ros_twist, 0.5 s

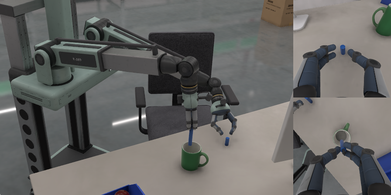R 728 -159 202, 13 1 -99, 50 -87 6, 5, tips 0 -11 146, 12 11 147, -12 9 146. L 806 77 54, 55 -66 -51, -80 -59 -9, 29, tips 0 23 145, 12 -23 146, -12 -23 146. Camera 1134 -1211 975, -43 75 -50, 86 51 1

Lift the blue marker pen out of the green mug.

right_twist: {linear: {x: -0.154, y: -0.031, z: -0.079}, angular: {x: -0.02, y: 0.01, z: 0.40}}
right_gripper: {position: 0.000}
right_thumb: {thumb_x: 0.000, thumb_y: 0.000, thumb_z: 0.000}
right_index: {index_x: 0.000, index_y: 0.000, index_z: 0.000}
right_middle: {middle_x: 0.000, middle_y: 0.000, middle_z: 0.000}
left_twist: {linear: {x: 0.009, y: -0.016, z: -0.016}, angular: {x: -0.14, y: -0.33, z: -0.08}}
left_gripper: {position: 0.027}
left_thumb: {thumb_x: 0.000, thumb_y: 0.004, thumb_z: 0.000}
left_index: {index_x: 0.000, index_y: 0.002, index_z: 0.000}
left_middle: {middle_x: 0.000, middle_y: 0.002, middle_z: 0.000}
